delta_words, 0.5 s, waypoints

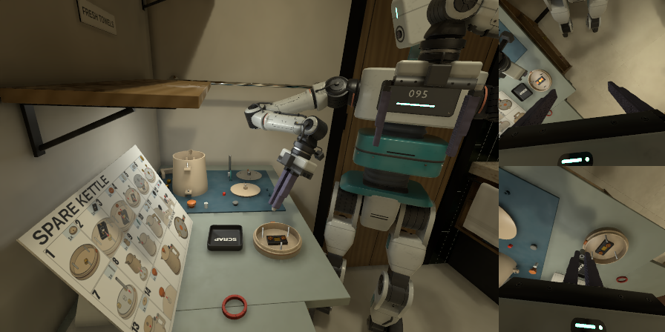R 98 370 667, -40 90 -17, 41 0 -91, 13. L 359 123 503, 0 100 0, 92 0 -40, 128. Base. Camera 1261, 2 35 94, 100 -5 0

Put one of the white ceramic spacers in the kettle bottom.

R right 43 down 18 near 49 ccw 12 close 12 L right 0 tipaway 0 B500500500
